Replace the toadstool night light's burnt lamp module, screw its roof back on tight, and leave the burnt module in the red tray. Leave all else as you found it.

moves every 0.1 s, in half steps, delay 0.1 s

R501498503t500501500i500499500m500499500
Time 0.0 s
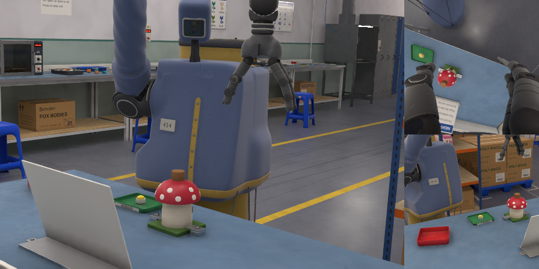C509 R539541646500600500591500458152t500408677i515590678m485590678e445449707

R490502497500504500500t500509500i500491500m500491500e495498502
R476506491500510500500t500512500i500488500m500488500e487492509
R456512481500520500500t500511499i500489499m500489499e471496504
R438518472500528500500t500508499i500490499m500490499e452508490
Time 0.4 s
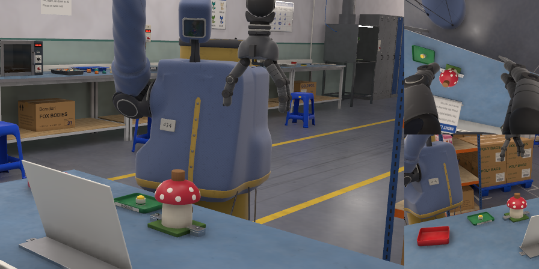C509 R536542644500600500589500454138t500419677i515579679m485579679e444448708

R424524464500532500500t500506500i500489500m500489500e447506495
R419524461500534500500t500506500i500488500m500488500e449502500
R421522466499534502500t500506500i500488500m500488500e447508495
R422524465497536501500t500507500i500488500m500488500e443518484
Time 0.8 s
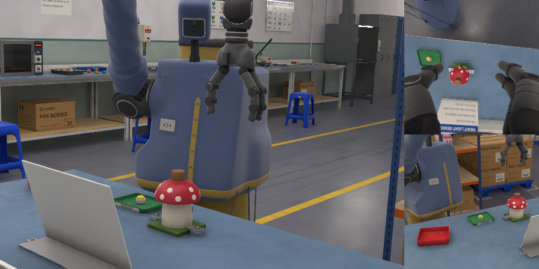C509 R522547637500600501577500436119t500426677i515568678m485568678e434448707

R419526461498536499500t500508500i500488500m500488500e441524480
R421526462500534500500t500509500i500488500m500488500
R422526465499534502500t500509500i500488500m500488500
R424530464499534502500t500509500i500488500m500488500
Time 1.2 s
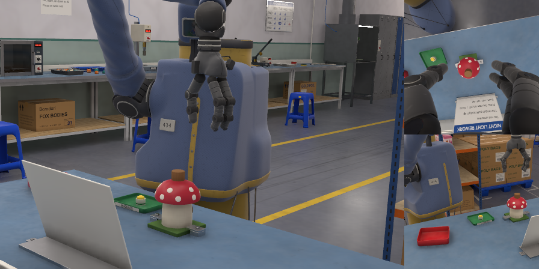C509 R502553628500600500555500417091t500437677i515551678m485551678e421453704

R431534467499532502500t500509500i500488500m500488500
R440538471499530502500t500510500i500488500m500488500e460528481
R459534480499524502500t500511500i500495500m500495500e469524485
R480528490500516500500t500512500i500495500m500495500e482520487
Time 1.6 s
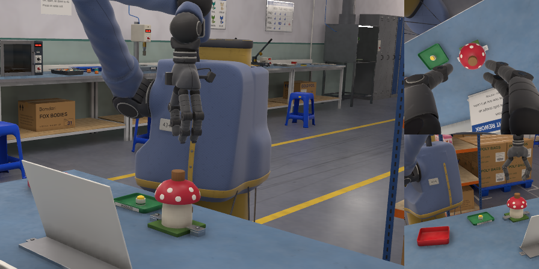C509 R488561621500600500534500406065t500449677i515537678m485537678e410459700

R495518497500510500500t500512500i500496500m500496500e492516489
R500506500t500512500e496508494
Rt500508498i500492498m500492498e500504496
Rt500503500i500499500m500499500
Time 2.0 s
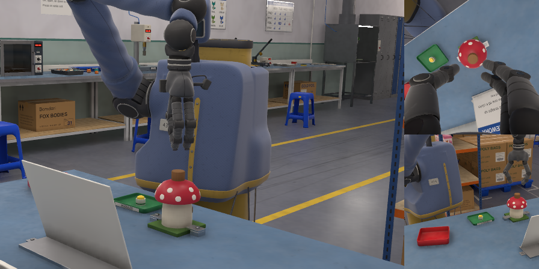C509 R486565620500600500528500404046t500464677i515533678m485533678e408462698

Rt500501500
Ri500503501m500503501
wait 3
R505496503
hold
hold
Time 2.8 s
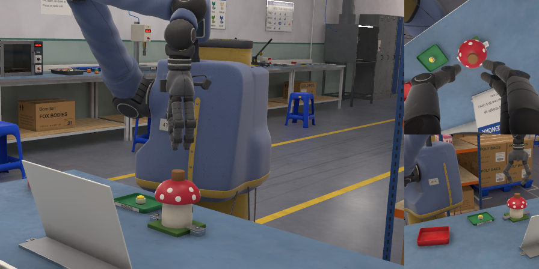C509 R486564620500600500528500404044t500466676i515532678m485532678e408462698

hold
R502514501499502502500i500499500m500499500
R504534502499504502500t500501500i500499500m500499500
R504556502500508500500i500500501m500500501
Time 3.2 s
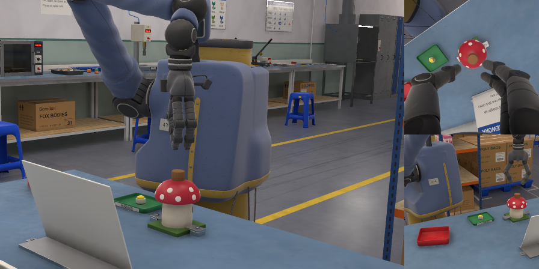C509 R486565620500600500528500404044t500466676i515532678m485532678e408462698

R504568502500510500500i500501500m500501500
R502566501500510500500e485538471
R504554502500508500500t500504500i500495499m500495499e491530478
R504538502t500511500i500488500m500488500e493524483
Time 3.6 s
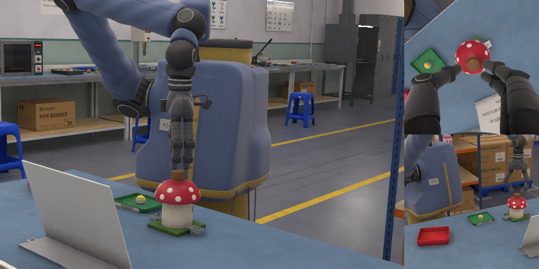C509 R486579620500600500522500402043t500467676i515532678m485532678e405470692

R504524502500504500500t500511500i500488500m500488500e495518487
Rt500504500i500497500m500497500
R504502502t500505498i500496498m500496498
Rt500517493i500487495m500487495
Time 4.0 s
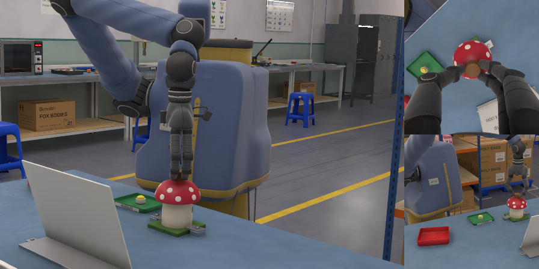C509 R486585620500600500519500402025t500476677i515524679m485523678e404472690

Rt500527487i500477491m500478491
R503500504500498500500t500528486i500477491m500478491
R504498502500492500500t500529486i500475491m500476491
R502498501500484500500i500475490
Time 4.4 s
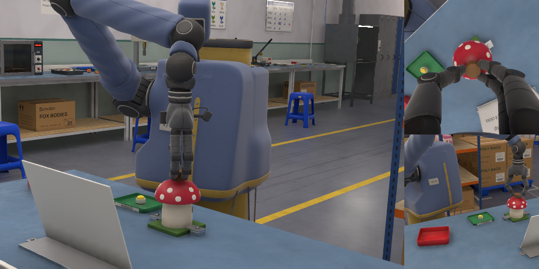C509 R486585620500600500519500402021t500478675i515523677m485522677e404473690

R502498501500472500500
R502498501500458500500
R502498501500442500500e514482511
R502498501500426500500
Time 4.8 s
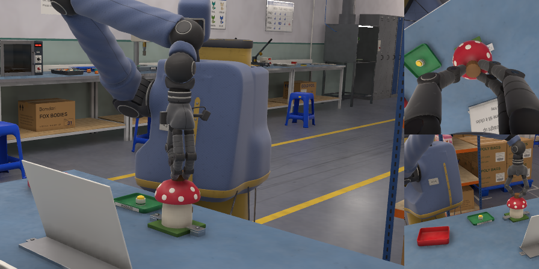C509 R486585620500600500538500407021t500478675i515522677m485521677e404471690

R502498501499410502500
R502498501499400502500e527468517
R502498501502396501500t500526488i500477492m500478492
R504498502502394501500t500525489i500478492m500479492e534468521
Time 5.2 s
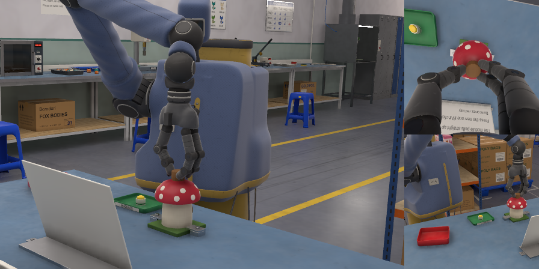C509 R486585620500600499579500439021t500478675i515522677m485522677e408465695

R504498502500394500500i500479492m500480492
R504498502500394500500t500524490i500480493m500481493e538468523
R504500502500394500500
R505500503499394502500
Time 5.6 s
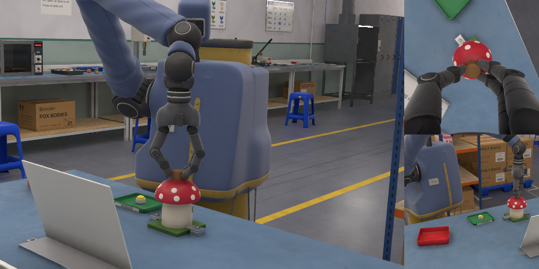C509 R486585619500600500598500522021t500478675i515522677m485522677e415458700

R505500503499394502500t500523490i500481493m500482493e543472521
R505500503500396500500i500482494m500483494
R505500503500396500500t500522491e545474522
R505500504500394500500i500483494m500484494
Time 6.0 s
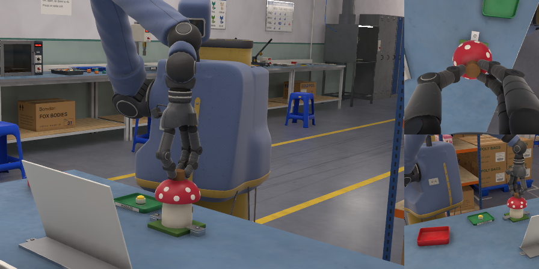C509 R486584619500600500554500584022t500477675i515522677m485521677e424451705

R505500504500394500500e549478523
R505502504500394500500
R505502504500394500500t500521491
R505502504500394500500i500484494m500485494e550484520
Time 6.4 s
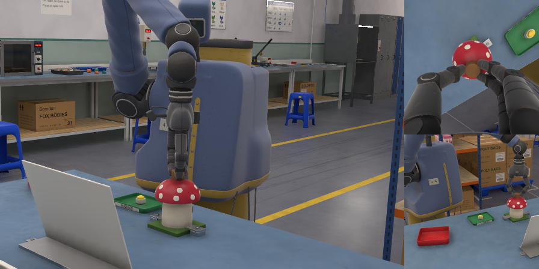C509 R487584619500600500479500598022t500477676i515522677m485521677e434446711

R504502506500396500500
R504502506500398500500
R504502506500404500500e522496504
R502502505500412500500e502502496
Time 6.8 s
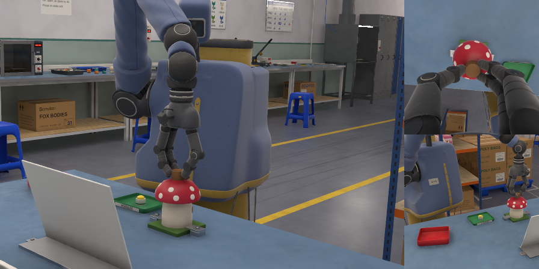C509 R487584619500600500417500556022t500477675i515522677m485521677e445442716

R502502505500414500500e498504495
R502502505500416500500t500522491i500482494m500484495e504502497
R502502505502416501500e504502497
R502502505502416501500e495504493
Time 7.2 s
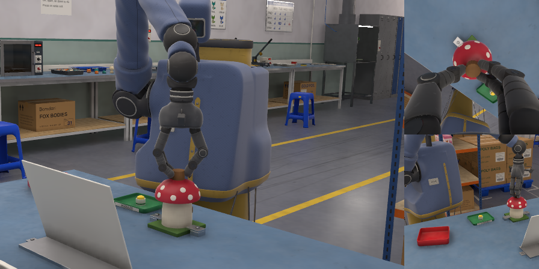C509 R487584620500600499400500495022t500477675i515522677m485521677e446442716

R502502505500416500500e495504496
R500502504501422498500t500511496i500491497m500491497e488504492
R500502504500436500500t500499500i500499500m500499500e477508487
R500502504500456500500t500498500i500501500m500501500e475510483
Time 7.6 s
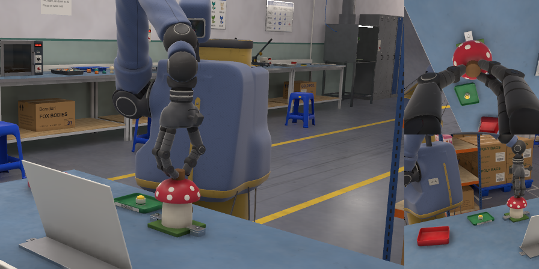C509 R487584620500600499417499444022t500478675i515522678m485522677e445442717

Rt500497500i500502500m500503500
Rt500497500i500503500m500504500
Rt500495500i500505500m500506500
R504498502500500500500t500496501i500505500m500505500
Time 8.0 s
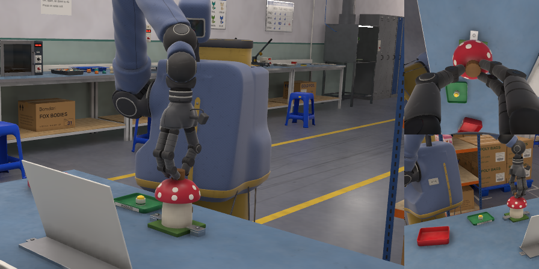C509 R487584620500600500434500424029t500474676i515526678m485525678e442442715

Rt500497501
Ri500501500
R502498501500514500500t500499500e482510487
R502498501500536500500t500499500
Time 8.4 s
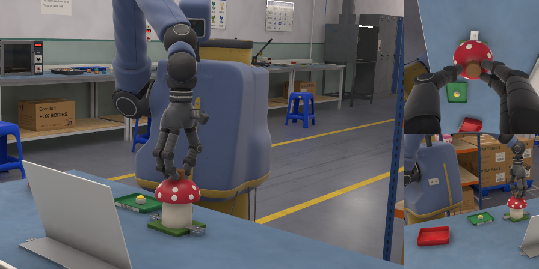C509 R487584620500600500435500424037t500470677i515530678m485529678e442442715

R501498498500562500500
R503498499500588500500
R503498499500606500500
R503498499500610500500
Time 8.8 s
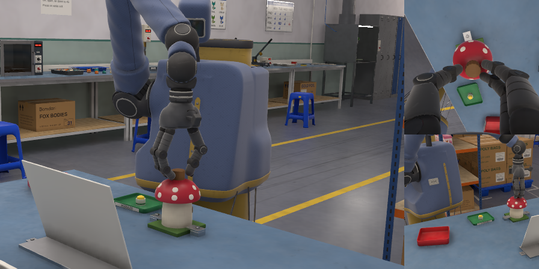C509 R487584620500600500409500459038t500469676i515530678m485529678e435445711

R503498499502610501500
R501498498500610500500
R501500498499610502500
R500498500502608501500e466532470
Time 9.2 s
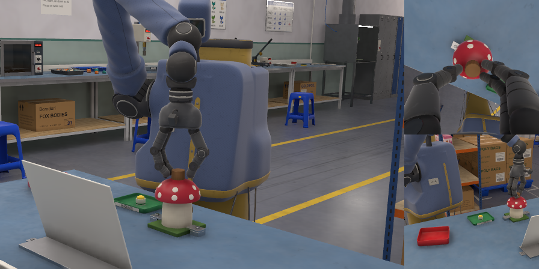C509 R487584619500600500408501538038t500469676i515530678m485529678e423452705

R502498501502606501500
R502498501499606502500
R502500501499606502500
R500498500500606500500e471536473
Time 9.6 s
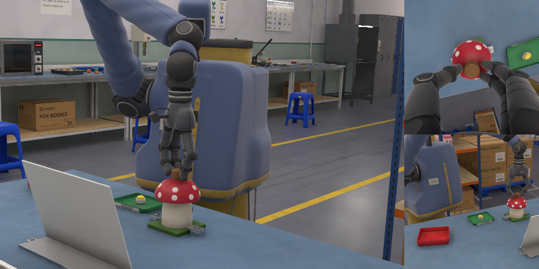C509 R487584619500600500463500593038t500469676i515530678m485529678e416458699

R500498500500606500500
R499498502500606500500
R501498503502604501500e475538473
R501500503502602501500
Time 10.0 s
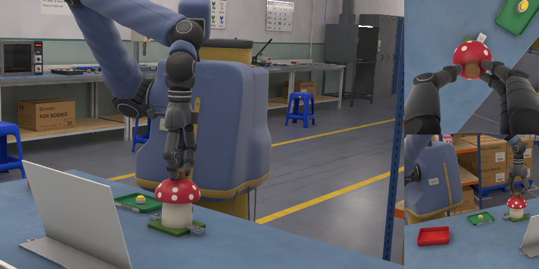C509 R486584619500600500539500592038t500469676i515530678m485529678e408466694

R504500502500602500500e482534478
R503500504500602500500
R503496504500602500500
R501498503502600501500e485534480
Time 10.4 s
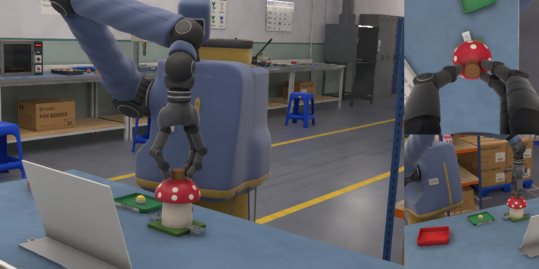C509 R486585619500600500592500540038t500469676i515530678m485529678e404473690

R502498501502600501500
R504500502500590500500t500505500i500495500m500496500e496516489
R504500502500570500500e510486507
R503498504500546500500t500505500i500495500m500496500e516474512
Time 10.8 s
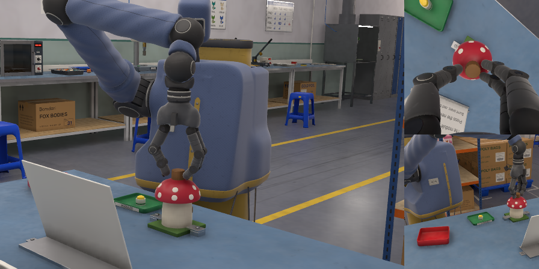C509 R486585620500600500597500477038t500469676i515530678m485529678e401479686

R503496504t500505500i500495500m500496500
R502498501500504500500t500504500i500495500m500496500
Rt500501500i500500499m500501500
Rt500511496i500492497m500492497
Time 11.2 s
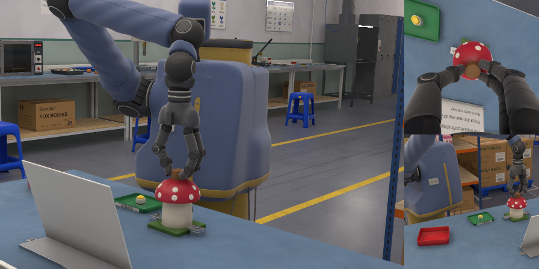C509 R486585620500600500587500451026t500476677i515523678m485525678e402475688

R502498501500488500500t500521491i500484494m500484494
R502498501500466500500t500525488i500481493m500480493
R503498499499440502500t500524489
R503496499499416502500i500481494e521472517
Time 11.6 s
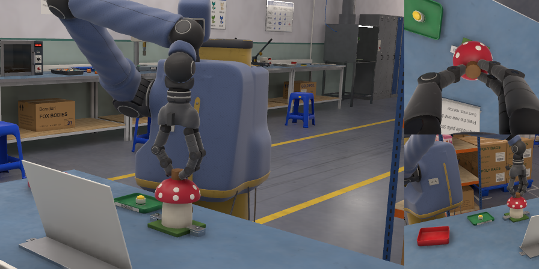C509 R486585620500600500592500461022t500478676i515522677m485523677e403474689

R503496499500402500500
R503496499500398500500i500482494e524468520
R503496499500398500500
R504496500499396502500t500522491i500483494m500483495e530466521
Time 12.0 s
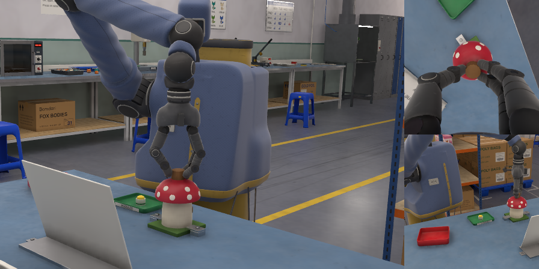C509 R486585619500600500598500518022t500478676i515521677m485523677e407468693

R504496500499394502500
R504498500500396500500i500484494e532466522
R505498503498396499500t500521491m500485494
R505498503498396499500i500485495m500485495
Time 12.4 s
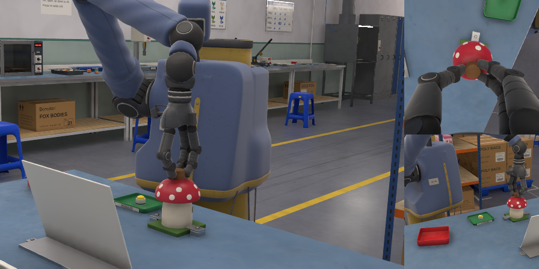C509 R486584619500600501550500586022t500478676i515521677m485523677e414460698

R505498503500394500500t500520492i500486495m500486495e540472524
R505498503500394500500
R505498503500396500500
R505498503500396500500e542474523
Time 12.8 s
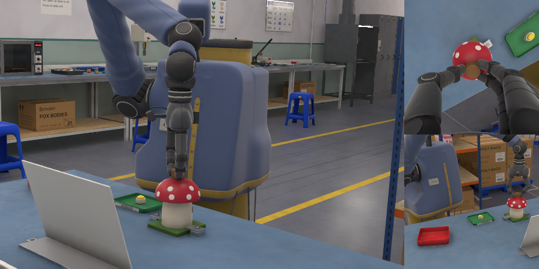C509 R487584619500600500475500597022t500477676i515521677m485522677e422454703

R505498504498396499500
R505500504498396499500
R505500504500396500500
R505498504500396500500e550478522
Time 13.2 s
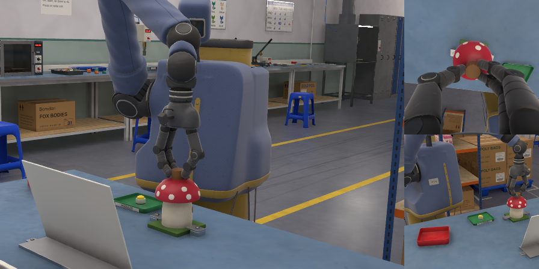C509 R487584619500600500415500552022t500477676i515521677m485522677e431448709

R504500506500396500500
R502500505500396500500
R502500505500400500500
R502500505500408500500
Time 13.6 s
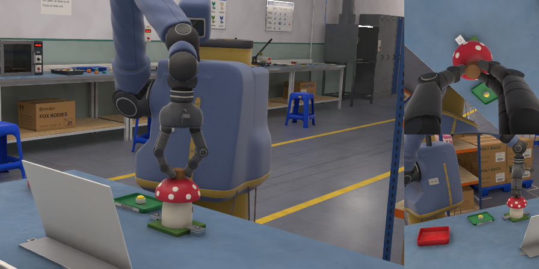C509 R487584619499600500402499478022t500477676i515521677m485523677e442443714

R500500504501416498500t500516494i500489496m500488496e510500503
R500500504501428498500t500506498i500495499m500495499e483506490
R501500503500442500500t500499500i500501500m500501500e471510486
R501500503500466500500t500498500i500502500m500502500
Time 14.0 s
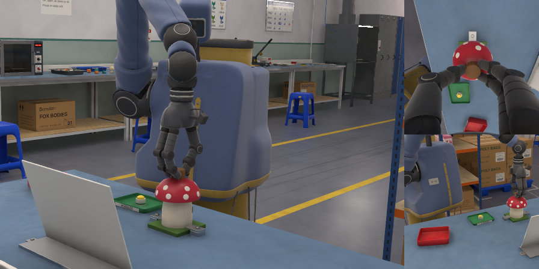C509 R487584620500600500434500425023t500477676i515522677m485523677e445442716

Rt500497500i500503500m500503500
Rt500496500i500504500m500504500
Rt500494500i500506500m500506500
Rm500504500
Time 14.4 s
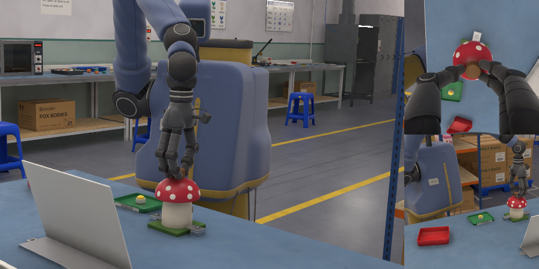C509 R487584620500600500446500416030t500473676i515525678m485526678e443442715

hold
R502498501500516500500e476510484
R502498501500540500500
R500498500500570500500
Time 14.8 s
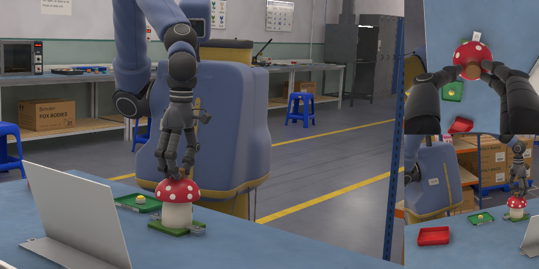C509 R487584620500600500442500418038t500469676i515530678m485530678e441443714

R502498501500594500500
R503496499499608502500
R503498499499610502500
R503498499500612500500
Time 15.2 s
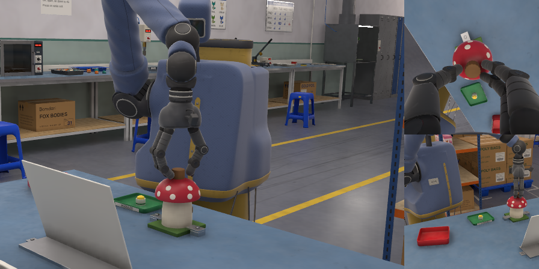C509 R487584620500600500405500469039t500469676i515530678m485530678e431447709

R501498498500612500500
R500498500500608500500e464532469
R502498501500606500500
R502498501500606500500
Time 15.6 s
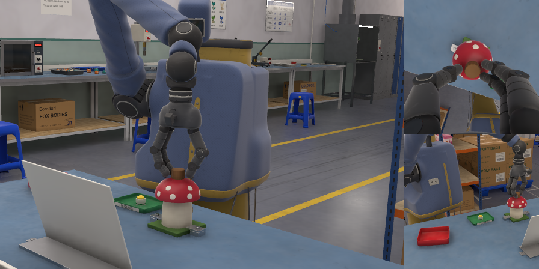C509 R487584619500600500412500548039t500469676i515530678m485530678e421453703

R500498500502606501500
R500498500502604501500e474534472
R502500501500606500500
R502498501499606502500
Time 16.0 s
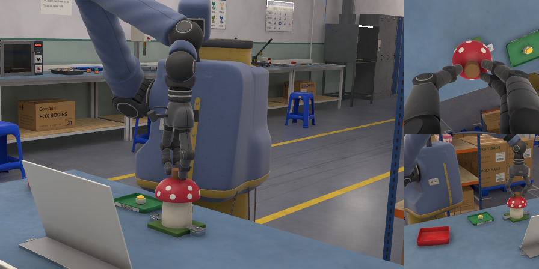C509 R487584619500600500472500596039t500469676i515530678m485530678e413461697

R499498502501606503500e479536474
R501498503502604501500
R501498503500602500500e478536476
R502500501500600500500
